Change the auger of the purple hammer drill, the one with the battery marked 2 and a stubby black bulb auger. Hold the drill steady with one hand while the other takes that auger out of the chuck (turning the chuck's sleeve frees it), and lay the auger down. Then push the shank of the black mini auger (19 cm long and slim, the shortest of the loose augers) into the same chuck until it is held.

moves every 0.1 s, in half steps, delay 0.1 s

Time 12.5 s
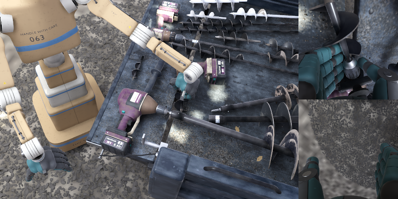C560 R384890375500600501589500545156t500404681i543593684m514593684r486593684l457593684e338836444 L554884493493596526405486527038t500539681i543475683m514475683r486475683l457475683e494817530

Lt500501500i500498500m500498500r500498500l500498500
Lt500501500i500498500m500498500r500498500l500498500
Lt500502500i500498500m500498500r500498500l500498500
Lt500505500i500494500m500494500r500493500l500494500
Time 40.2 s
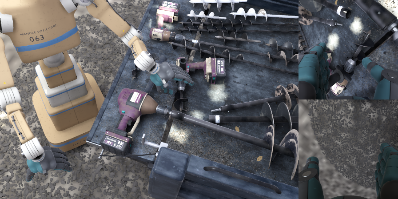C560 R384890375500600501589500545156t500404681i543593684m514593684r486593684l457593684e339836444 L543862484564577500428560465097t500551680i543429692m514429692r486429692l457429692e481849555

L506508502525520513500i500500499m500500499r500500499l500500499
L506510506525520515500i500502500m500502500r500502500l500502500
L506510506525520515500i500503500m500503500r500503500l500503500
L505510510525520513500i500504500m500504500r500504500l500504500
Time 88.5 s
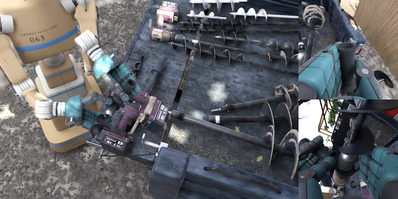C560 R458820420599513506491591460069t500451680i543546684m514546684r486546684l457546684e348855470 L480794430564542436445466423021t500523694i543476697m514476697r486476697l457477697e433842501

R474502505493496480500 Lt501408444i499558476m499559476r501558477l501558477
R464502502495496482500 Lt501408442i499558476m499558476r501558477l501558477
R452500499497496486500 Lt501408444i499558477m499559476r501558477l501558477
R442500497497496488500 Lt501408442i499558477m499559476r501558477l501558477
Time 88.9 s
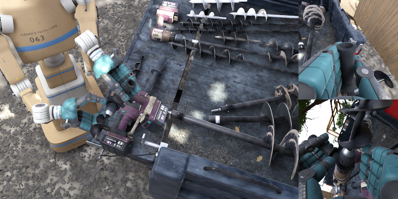C560 R451821420600499509505590457069t500451680i543546684m514546684r486546684l457546684e340860473 L480794430564543436445466423021t500523694i543476697m514476697r486476697l457477697e433842501

R437502485501500490500 Lt501408444i499558477m499559476r501558477l501558477
R438500469508506492500 Lt501408442i499558477m499559476r501558477l501558477
R452498453514510493500 Lt501408444i499558477m499559476r501558477l501558477
R473500443518512491500 Lt501408442i499558477m499559476r501558477l501558477
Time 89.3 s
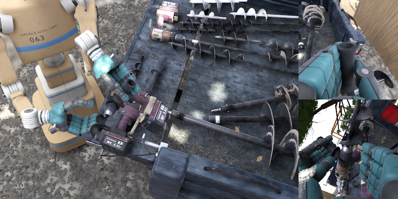C560 R440821414600493506508591460069t500451680i543546684m514546684r486546684l457546684e330862471 L480794430564542436445466423021t500523694i543476697m514476697r486476697l457477697e433842501

R491498439519514489500 Lt501408444i499558477m499559476r501558477l501558477
R501496444519516489500 Lt501408442i499558477m499559476r501558477l501558477
R506494454517514491500 Lt501408444i499558477m499559476r501558477l501558477
R512494469510510495500 Lt501408442i499558477m499559476r501558477l501558477
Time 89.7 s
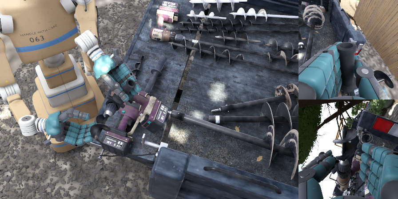C560 R438822401599486495512595472069t500451680i543546684m514546684r486546684l457546684e327861468 L480794430564543436445466423021t500523694i543476697m514476697r486476697l457477697e433842501

R511492485506506496500 Lt501408444i499558477m499559476r501558477l501558477
Lt501408442i499558477m499559476r501558477l501558477
Lt501408444i499558477m499559476r501558477l501558477
Lt501408442i499558477m499559476r501558477l501558477
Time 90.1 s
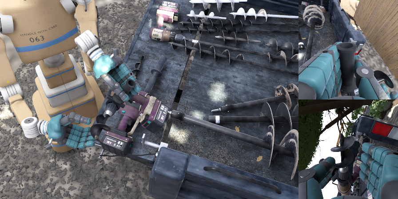C560 R440821397598484491513596476069t500451680i543546684m514546684r486546684l457546684e329860467 L480794430564542436445466423021t500523694i543476697m514476697r486476697l457476697e433842501

R498496504 Lt501408444i499558477m499559476r501558477l501558477
R512492505500506498500 Lt501408442i499558477m499559476r501558477l501558477
R530486506502516496500 Lt501408444i499558477m499559476r501558477l501558477
R540484506502520496500 Lt501408442i499558477m499559476r501558477l501558477
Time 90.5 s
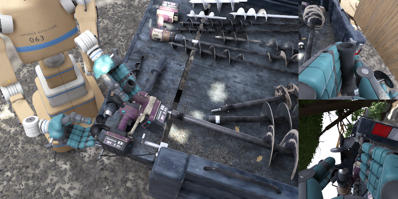C560 R444821397597483485513596476069t500451680i543546684m514546684r486546684l457546684e333861470 L480794430564542436445467423021t500523694i543476697m514476697r486476697l457477697e433842501

R540486504502518496500 Lt501408444i499558477m499559476r501558477l501558477
R532488500502514496500 Lt501408442i499558477m499559476r501558477l501558477
R524490497500508496500 Lt501408444i499558477m499559476r501558477l501558477
R514492499500504498500 Lt501408442i499558477m499559476r501558477l501558477
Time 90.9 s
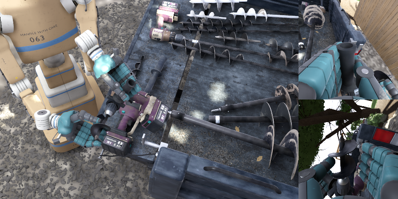C560 R452819397595481475513596475069t500451680i543546684m514546684r486546684l457546684e341861476 L480794430564542436445466423021t500523694i543476697m514476697r486476697l457476697e433842501

R504494500 Lt501408444i499558477m499559476r501558477l501558477
R500494502 Lt501408442i499558477m499559476r501558477l501558477
Lt501408444i499558477m499559476r501558477l501558477
R496494504 Lt501408442i499558477m499559476r501558477l501558477
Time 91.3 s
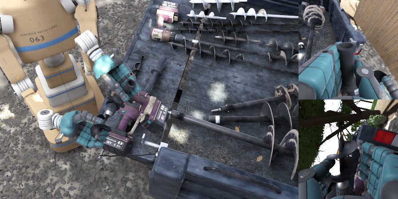C560 R453819396595481474513596475069t500451680i543546684m514546684r486546684l457546684e343861476 L480794430564542436446466423021t500523694i543476697m514476697r486476697l457477697e432842501

Lt501408444i499558477m499559476r501558477l501558477
Rt500501500i500498500m500498500r500498500l500498500 Lt501408442i499558477m499559476r501558477l501558477
Rt500505500i500494500m500494500r500494500l500494500 Lt501408444i499558477m499559476r501558477l501558477
Lt501408442i499558477m499559476r501558477l501558477
Rt500505500i500494500m500494500r500494500l500494500 Lt501408444i499558477m499559476r501558477l501558477
Rt500505500i500494500m500494500r500494500l500494500 Lt501408442i499558477m499559476r501558477l501558477
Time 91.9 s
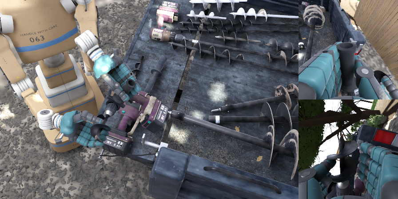C560 R453819396595481474513596475060t500454680i543540684m514540684r486540684l457540684e343861476 L480794430564542436446466423021t500523694i543476697m514476697r486476697l457476697e433842501

Rt500505500i500494500m500494500r500494500l500494500 Lt501408444i499558477m499559476r501558477l501558477
Rt500505500i500494500m500494500r500494500l500494500 Lt501408442i499558477m499559476r501558477l501558477
Rt500505500i500494500m500494500r500494500l500494500 Lt501408444i499558477m499559476r501558477l501558477
Rt500505500i500494500m500494500r500494500l500494500 Lt501408442i499558477m499559476r501558477l501558477
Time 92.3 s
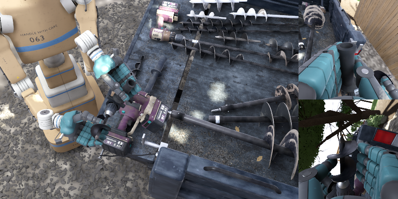C560 R453819396595481474513596475049t500458681i543533684m514533684r486533684l457533684e343861476 L480794430564542436446466423021t500523694i543476697m514476697r486476697l457476697e432842501

Rt500505500i500494500m500494500r500494500l500494500 Lt501409444i499558477m499559476r501558477l501558477
Rt500506500i500494500m500494500r500500499l500494500 Lt501408442i499558477m499559476r501558477l501558477
Ri500493499m500493499l500493499 Lt501408444i499558477m499558476r501558477l501558477
Rt500502499i500493499m500493499l500493499 Lt501408442i499558477m499558476r501558477l501558477
Rt500500499 Lt501408444i499558477m499559476r501558477l501558477
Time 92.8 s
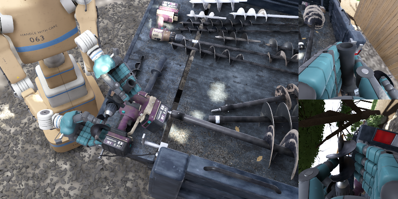C560 R453819396595481474513596475041t500460680i543528684m514528684r486528684l457528684e342861476 L480794430564542436446466423021t500523694i543476697m514476697r486476697l457477697e433842501

Ri500499500 Lt501408442i499558477m499558477r501558477l501558477
Rt500501500 Lt501408444i499558477m499558477r501558477l501558477
Rt500501500 Lt501408442i499558477m499558477r501558477l501558477
Lt501408444i499558477m499559476r501558477l501558477
Lt501408442i499558477m499559476r501558477l501558477
Rt500502499i500498499m500498499r500498499l500498499 Lt501408444i499558477m499559476r501558477l501558477
Rt500510498i500495499m500495499r500495499l500495499 Lt501408442i499558477m499558476r501558477l501558477
Rt500517496i500492498m500492498r500492498l500492498 Lt501408444i499558477m499559476r501558477l501558477
Rt500520494i500491497m500491497r500491497l500491497 Lt501408442i499558477m499558477r501558477l501558477
Rt500519495i500491497r500491497 Lt501408444i499558477m499558477r501558477l501558477
Rt500519495i500490497m500491497r500490497l500491497 Lt501408442i499558477m499558477r501558477l501558477
Lt501408444i499558477m499559477r501558477l501558477
Lt501408442i499558477m499558477r501558477l501558477
Lt501408444i499558477m499559476r501558477l501558477
Lt501408442i499558477m499559476r501558477l501558477
Lt501408444i499558477m499559476r501558477l501558477
Lt501408442i499558477m499558476r501558477l501558477
Lt501408444i499558477m499559476r501558477l501558477
Lt501408442i499558477m499558476r501558477l501558477
Lt501408444i499558477m499559476r501558477l501558477
R496494500 Lt501408442i499558477m499558477r501558477l501558477
R496496496 Lt501408444i499558477m499558477r501558477l501558477
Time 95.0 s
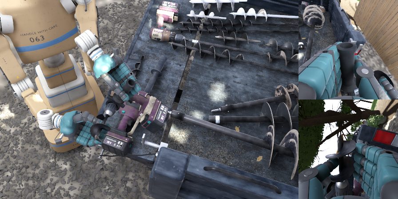C560 R453819396595481475513596475038t500462680i543526683m514526683r486527683l457526683e342861475 L480794430564542436446466423021t500523694i543476697m514476697r486476697l457477697e433842501

R494496492 Lt501408442i499558477m499558477r501558477l501558477
R493494490t500518496m500491498l500491498 Lt501408444i499558477m499559476r501558477l501558477
R493490490t500517496i500491498r500491498 Lt501408442i499558477m499558476r501558477l501558477
R492490492t500519495i500490497 Lt501408444i499558477m499559476r501558477l501558477
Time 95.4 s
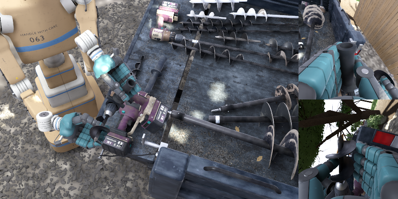C560 R452819393595481475513596475038t500462680i543526683m514526683r486526684l457526683e341860473 L480794430564542436446465424021t500523694i543476697m514476697r486476697l457477697e433842501

R492492494t500518495i500491497 Lt501408442i499558477m499558477r501558477l501558477
R492492494t500513497i500493498m500494498r500493498l500494498 Lt501408444i499558477m499558477r501558477l501558477
R494492496t500514497i500492498m500493498r500492498l500493498 Lt501408442i499558477m499558477r501558477l501558477
Rt500515497 Lt501408444i499558477m499558476r501558477l501558477
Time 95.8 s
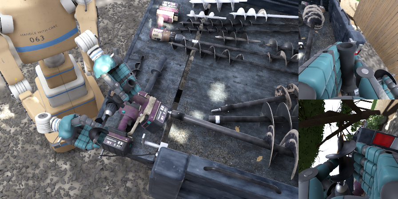C560 R452818392595481475513596475038t500462680i543526684m514526684r486527684l457526684e341859471 L480794430564542435446465424021t500523694i543476697m514476697r486476697l457477697e433842501

Rt500513497r500493498 Lt501408442i499558477m499558476r501558477l501558477
Rt500515497r500492498 Lt501408444i499558477m499558476r501558477l501558477
Rm500492498l500492498 Lt501408442i499558477m499558477r501558477l501558477
R494492498t500513497i500493498m500494498r500493498l500494498 Lt501408444i499558477m499558477r501558477l501558477
R493490488 Lt501408442i499558477m499558477r501558477l501558477
R489488479 Lt501408444i499558477m499558477r501558477l501558477
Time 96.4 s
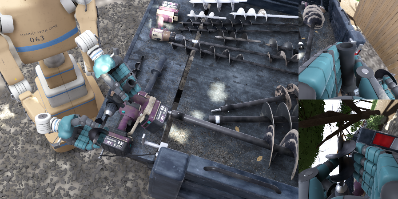C560 R452818391595481474513596475038t500462680i543526684m514526684r486527684l457526684e340859471 L480794430564542435446465424021t500523694i543476697m514476697r486476697l457477697e433842501

R487486475t500514497i500492498m500493498r500492498l500493498 Lt501408442i499558477m499558477r501558477l501558477
R487488473t500517496m500492498l500492498 Lt501408444i499558477m499558477r501558477l501558477
R489486473t500519495i500490497m500491497r500491497l500491497 Lt501408442i499558477m499558477r501558477l501558477
R489486477 Lt501408444i499558477m499558477r501558477l501558477
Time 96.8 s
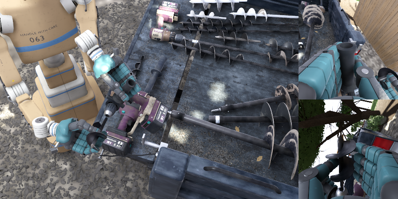C560 R450817384595481475513596475038t500462680i543526684m514526684r486526684l457526684e338855464 L480794430564542435446465424021t500523694i543476697m514476697r486476697l457477697e433842501

R491488483 Lt501408442i499558477m499558477r501558477l501558477
R492492492 Lt501408444i499558477m499559476r501558477l501558477
Lt501408442i499558477m499558476r501558477l501558477
Lt501408444i499558477m499558476r501558477l501558477
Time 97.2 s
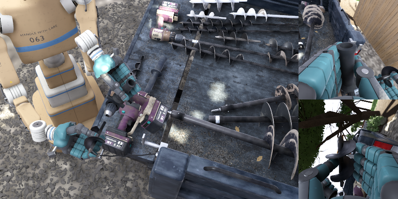C560 R449816380595481474513596475038t500462680i543526683m514526683r486526684l457526683e337854461 L480794430564542435446465424021t500523694i543476697m514476697r486476697l457477697e433842501

Lt501408442i499558477m499558477r501558477l501558477
Lt501408444i499558477m499558477r501558477l501558477
R492494506490498503500 L506482502503498490500t501408442i499558477m499558477r501558477l501558477
R486494505474496507500 L522482503500494492500t501408444i499558477m499558477r501558477l501558477
R482494505464496508500 L538484506501492490500t501408442i499558477m499558477r501558477l501558477
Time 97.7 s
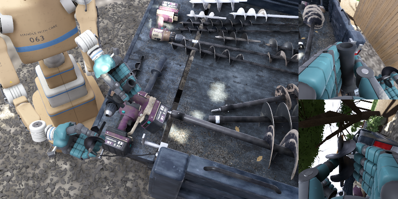C560 R448816381595481476511595470038t500462680i543526683m514526683r486526684l457526683e336853460 L482794430564542436447465423021t500523694i543476697m514476697r486477697l457477697e436842501

R482494507463494510500 L548484510503494486500t501408444i499558477m499559477r501558477l501558477
R481494511463494510500 L555484515505494484500t501408442i499558477m499558477r501558477l501558477
R481494515464494508500 L561482519505492484500t501408444i499558477m499558476r501558477l501558477
R481496517464494508500 L563484525505492486500t501408442i499558477m499558476r501558477l501558477
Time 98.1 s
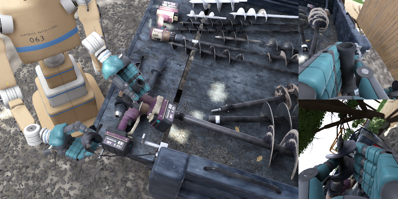C560 R445816382597483484507585448038t500462680i543526683m514526683r486526683l457526683e333852457 L492794431568541439450465421021t500523694i543476697m514476697r486477697l457477697e445842504

R479496517464494508500 L564484531505492488500t501408444i499558477m499559476r501558477l501558477
R479496519464494506500 L566484540505490490500t501408442i499558477m499558476r501558477l501558477
R479498521464494506500 L568486546505490490500t501408444i499558477m499558477r501558477l501558477
R479498523464494506500 L567490554505490490500t501408442i499558477m499558477r501558477l501558477
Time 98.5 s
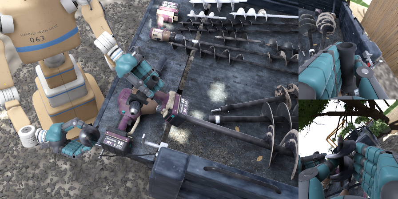C560 R441817385599486494505565424038t500462680i543526683m514526683r486526683l457526683e328851455 L509795438573540445456466417021t500523694i543477697m514476697r486477697l457477697e467840516

R481498525464494504500 L565494559504490492500t501408444i499558477m499558477r501558477l501558477
R481498525464492504500 L561502567504490492500t501408442i499558477m499558477r501558477l501558477
R481500527464492504500 L556510571505490490500t501408444i499558477m499558477r501558477l501558477
R481498527464494504500 L552516573505490488500t501408442i499558477m499558477r501558477l501558477
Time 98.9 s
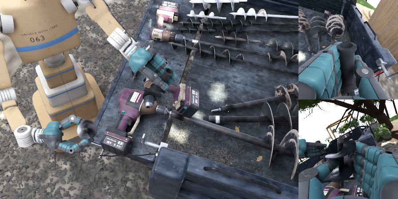C560 R438817391599489502507541409038t500462680i543526683m514526683r486526683l457526683e325851454 L524799451576541450462466414021t500523694i543476697m514476697r486477697l457477697e483839534

R480500529464494502500 L546522573507490488500t501408444i499558477m499559476r501558477l501558477
R480500531464492502500 L540530572509492486500t501408442i499558477m499558476r501558477l501558477
R480500531464492502500 L536536572509492484500t501408444i499558477m499558476r501558477l501558477
R482500533464492502500 L532538570511494481500t501408442i499558477m499558477r501558477l501557477
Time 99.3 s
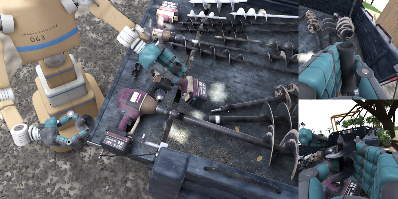C560 R435818396599493509510518402038t500462680i543526683m514526683r486526683l457526683e323852455 L533808464580540455466467412021t500523694i543477697m514476697r486477697l457477697e489839552

R482500535464490502500 L529540566513494479500t501408444i499558477m499558477r501558477l501557477
R484500535464490500500 L527542563513496477500t501408442i499558477m499558477r501558477l501557477
R484500533462492500500 L523544559515496477500t501408444i499558477m499558477r501558477l501557477
R486500535464492500500 L521542557515496475500t501408442i499558477m499558477r501558477l501557477
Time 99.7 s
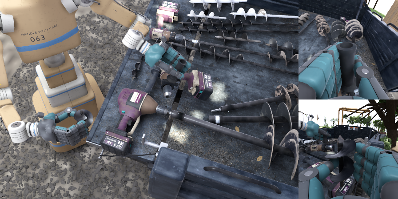C560 R432819404599498516516490402038t500462680i543526683m514526683r486526683l457526683e321853455 L541821478585535460468473409021t500523694i543476697m514476697r486477697l457477697e489842575

R486500537464490498500 L519540555515496475500t501408444i499558477m499558477r501558477l501557477
R486500537464490498500 L517536551517498473500t501408442i499558477m499558477r501558477l501557477
R486500539464488498500 L516532547517500473500t501408444i499558477m499558477r501558477l501557477
R488500539464488498500 L516528543517500473500t501408442i499558477m499558477r501558477l501557477
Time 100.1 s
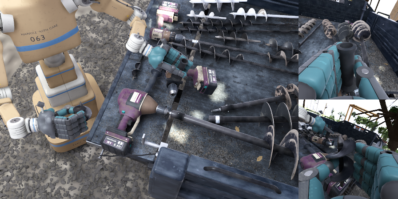C560 R430821412597503522522462410038t500462680i543526683m514526683r486526683l457526683e319854457 L546834489589528463467482407021t500524694i543477697m514476697r486477697l457477697e483845591

R490500540464490498500 L514524541517498475500t501408444i499558477m499558477r501558477l501557477
R492498540466488498500 L512518537515498475500t501407442i499558477m499558477r501558477l501557477
R492500540466488498500 L508512530515500475500t501408444i499558477m499558477r501558477l501557477
R492498540464488496500 L507510522516500471500t501407442i499558477m499558477r501558477l501557477
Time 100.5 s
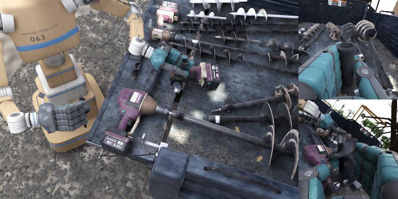C560 R429822420595509529528439426038t500462680i543526683m514526683r486526683l457526683e319855458 L550844497591522465467490406021t500524694i543477697m514477697r486477697l457477697e476848601

R494500540464488496500 L505508516514498467500t501408444i499558477m499558477r501558477l501557478
R496498540466486496500 L501508512514498465500t501407442i499558477m499558477r501557477l501557478
R496498540466486496500 L500510508514500465500t501408444i499558477m499558477r501557477l501557478
R498496540464486494500 L498510506514500469500t501407442i499558477m499558477r501557477l501557478
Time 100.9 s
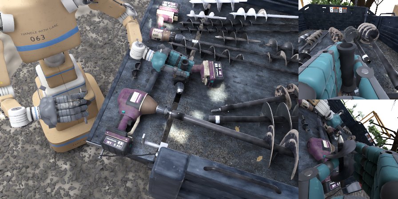C560 R428823430592516535533419451038t500462680i543526683m514526683r486526683l457526683e322857461 L552851501593511466466497406021t500524694i543477697m514477697r486477697l457477697e465856602

R498496540464486494500 L496506504t501408444i499558477m499558477r501557477l501557478
R500496538466486494500 L496498504511500483500t501407442i499558477m499558477r501557477l501557478
R504496538466486496500 L498498504509500488500t501408444i499558477m499558477r501557477l501557478
R506496538466484496500 L502500502506500492500t501407442i499558477m499558477r501557477l501557478
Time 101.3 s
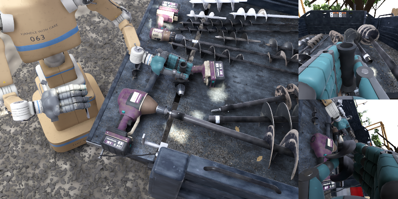C560 R429823439590522539532408478038t500462680i543526683m514526683r486526683l457526683e327858464 L551856501594507466466500406021t500524694i543477697m514477697r486477697l457477697e461859601

R508494538466484494500 L502502502504500496500t501408444i499557477m499558477r501557477l501557478
R510496537466484494500 Lt501407442i499557477m499558477r501557477l501557478
R512496535468484494500 L502500506502500496500t501408444i499557477m499558477r501557477l501557478
R507494524478488495500 Lt501407442i499557477m499558477r501557477l501557478
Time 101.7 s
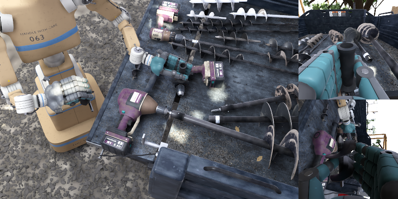C560 R431823447586530542529405507038t500462680i543526683m514526683r486526683l457526683e335858467 L551856500594508466466501406021t500524694i543477697m514477697r486477697l457477697e461859601

Lt501408444i499557477m499558477r501557477l501557478
R496494502 Lt501407442i499557477m499558477r501557477l501557478
R496494502500500500500 Lt501408444i499557477m499558477r501557477l501557478
Lt501407442i499557477m499558477r501557477l501557478
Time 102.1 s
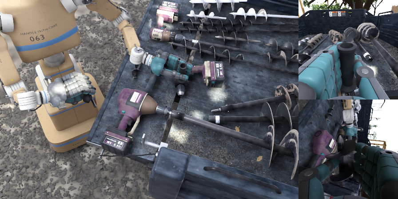C560 R432823449585531543527405514038t500462680i543526683m514526683r486526683l457526683e336858467 L551857500594508466465502406021t500524694i543477697m514477697r486477697l457477697e461859601

Lt500432472i500508499m500508499r500508499l500508499
Lt500447483i500501500m500502500r500501500l500501500
R496496500 Lt500480496i500480500m500480500r500480500l500480500
Lt500530501i500465496m500465496r500465496l500465496
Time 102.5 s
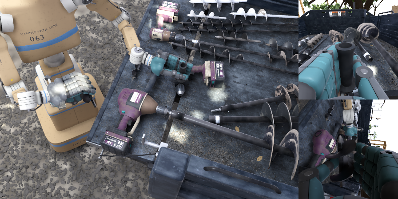C560 R432823449585531543527405515038t500462680i543526683m514526683r486526683l457526683e336858467 L551856500594508466466502406026t500516693i543465698m514465698r486465698l457465698e460860601

L502498504t500577491i500448488m500448488r500448488l500448488
Lt500581488i500460490m500460490r500460490l500460490
hold
Li500491495m500491495r500491495l500491495
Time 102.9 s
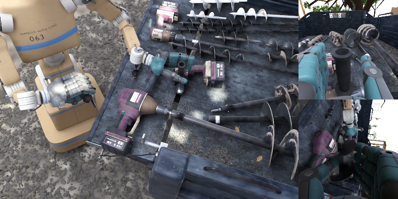C560 R432823449585531543527405514038t500462680i543526683m514526683r486526683l457526683e336858467 L551856500594506466466502406117t500563692i543420690m514420690r486420690l457420690e461859601

L498500504i500491496m500491496r500491496l500491496
L496498504t500507496i500494496m500494496r500494496l500494496
L471490513499498510500t500497498i500502498m500502498r500502498l500502498
L435480523501500526500t500490499i500510499m500510499r500510499l500510499
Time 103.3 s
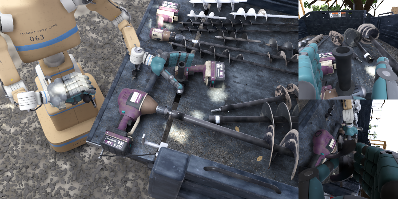C560 R432823449585531543527405514038t500462680i543526683m514526683r486526683l457526683e336858467 L551856501594507466466502406157t500594682i543409685m514409685r486409685l457409685e461859601

L415476520502504534500i500511500m500511500r500511500l500511500
L414480505504506536500t500491499i500511500m500511500r500511500l500511500
L418488490506510536500t500491499i500511500m500511500r500511500l500511500
L421492476506514534500t500490499i500510499m500510499r500510499l500510499
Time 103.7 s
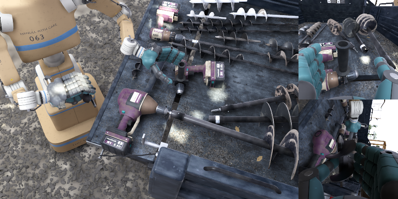C560 R432823449585531543527405514038t500462680i543526683m514526683r486526683l457526683e336858467 L533853503588531464464495407135t500583681i543423684m514423684r486423684l457423684e464855606

L426492466508516534500t500490499i500510499m500510499r500510499l500510499
L430490458508516534500t500490500i500511500m500511500r500511500l500511500
L437486449508518532500t500489500i500512500m500512500r500512500l500512500
L441484443508520532500t500489500i500512500m500512500r500512500l500512500
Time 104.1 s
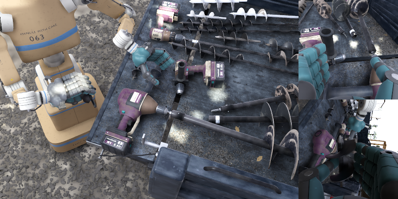C560 R432823449585531543527405514038t500462680i543526683m514526683r486526683l457526683e336858467 L520853497575550458456490411114t500574681i543434683m514434683r486434683l457434683e469854600

L445482437508522532500t500489500i500512500m500512500r500512500l500512500
L449480433508524532500t500489500i500512500m500512500r500512500l500512500
L455476434508524530500t500489500i500512500m500512500r500512500l500512500
L457474434506524530500t500489500i500512500m500512500r500512500l500512500
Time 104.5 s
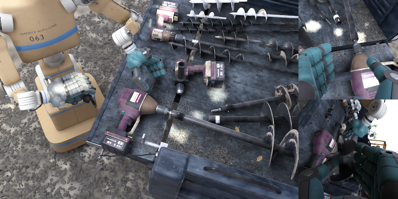C560 R432823449585531543527405514038t500462680i543526683m514526683r486526683l457526683e336858467 L507850482552570451445483418085t500561681i543450684m514450684r486450684l457450684e483848580

L457474438506524530500t500489500i500512500m500512500r500512500l500512500
L457474442504524530500t500489500i500512500m500512500r500512500l500512500
L459472448502524530500t500488500i500512500m500512500r500512500l500512500
L458474452500524532500t500488500i500505500m500505500r500505500l500505500
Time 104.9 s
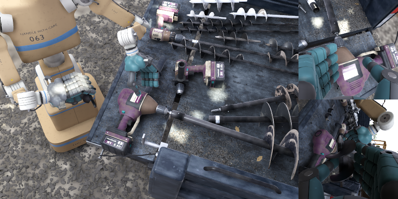C560 R432823449585531543527405514038t500462680i543526683m514526683r486526683l457526683e336858467 L498846468526581448436474427060t500550681i543464684m514464684r486464684l457464684e490841567

L456476458498524532500t500488500i500505500m500505500r500505500l500505500
L456476462498522530500t500487500i500504500m500504500r500504500l500504500
L456476466498522530500t500498499i500501500m500501500r500501500l500501500
L456478468496522530500t500493498i500504499m500504499r500504499l500504499
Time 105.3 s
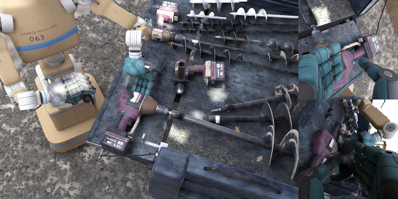C560 R432823449585531543527405514038t500462680i543526683m514526683r486526683l457526683e336858467 L489841459498584445433459438041t500537681i543471684m514471684r486471684l457471684e493836559

L457480472494522532500t500496500i500501500m500501500r500501500l500501500
L459480476494520532500t500495500
L459480480492520532500t500496500
L459480482490520532500t500494498i500503499m500503499r500503499l500503499
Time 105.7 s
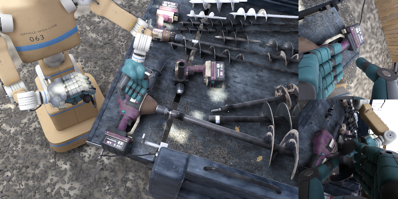C560 R432823449585531543527405514038t500462680i543526683m514526683r486526683l457526683e336858467 L479838453470578445436441451035t500533680i543472683m514472683r486472683l457472683e493835555

L461480482490518532500t500499500i500501500m500501500r500501500l500501500
L463478482490516530500t500499500i500499500m500499500r500499500l500499500
L465478484490516530500t500500501
L467480486488516531500i500499500m500499500r500499500l500499500
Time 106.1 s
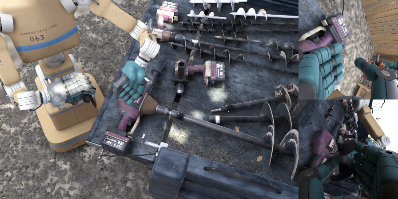C560 R432823449585531543527405514038t500462680i543526683m514526683r486526683l457526683e336858467 L472834449449567446444426462032t500531680i543473683m514473683r486473683l457473683e492835553

L469482486488516531500
L469482486488516531500
L467480484486516529500
L465482482486516529500
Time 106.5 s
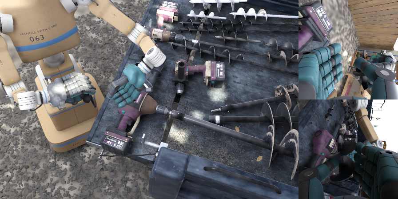C560 R432823449585531543528405514038t500462680i543526683m514526683r486526683l457526683e336858467 L465831445428547449460412475033t500531680i543472683m514472683r486472683l457472683e489838549

L461482482487518527500
L457482482485520525500
L467486488489514517500
L484492495496506508500
